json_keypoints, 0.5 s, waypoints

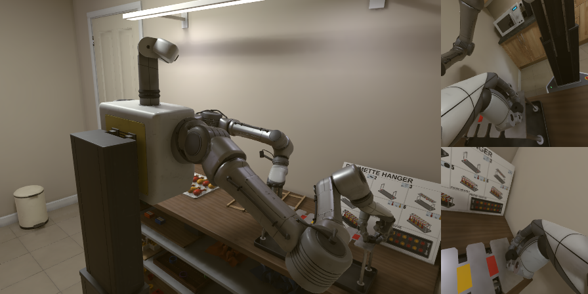R 446 -609 174, 0 0 -100, 67 -74 0, 18, tips 16 33 134, 26 68 135, 6 65 134, -11 47 60. L 447 -238 175, -1 0 -100, 92 39 -1, 17, tips 16 -34 134, 26 -69 136, 6 -66 134, -11 -47 60. Base. Camera -482 -765 691, 73 63 -27, 66 -75 2
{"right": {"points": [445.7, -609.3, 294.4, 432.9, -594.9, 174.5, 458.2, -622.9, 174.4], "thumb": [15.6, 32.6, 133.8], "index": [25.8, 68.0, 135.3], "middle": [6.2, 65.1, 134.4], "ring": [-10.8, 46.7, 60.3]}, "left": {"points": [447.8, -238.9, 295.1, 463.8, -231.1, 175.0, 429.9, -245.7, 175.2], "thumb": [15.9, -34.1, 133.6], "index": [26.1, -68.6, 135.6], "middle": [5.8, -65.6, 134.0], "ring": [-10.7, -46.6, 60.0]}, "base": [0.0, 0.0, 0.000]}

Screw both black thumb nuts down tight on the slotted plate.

{"right": {"points": [445.8, -609.0, 295.0, 432.3, -593.8, 175.1, 458.8, -623.2, 174.9], "thumb": [15.7, 31.8, 133.8], "index": [26.3, 68.7, 135.3], "middle": [6.3, 65.8, 134.9], "ring": [-10.8, 46.0, 60.4]}, "left": {"points": [447.8, -238.6, 295.2, 464.6, -230.5, 175.0, 428.9, -245.7, 175.3], "thumb": [15.9, -33.2, 133.4], "index": [26.1, -70.1, 135.6], "middle": [6.0, -66.2, 134.1], "ring": [-10.7, -46.6, 59.9]}}
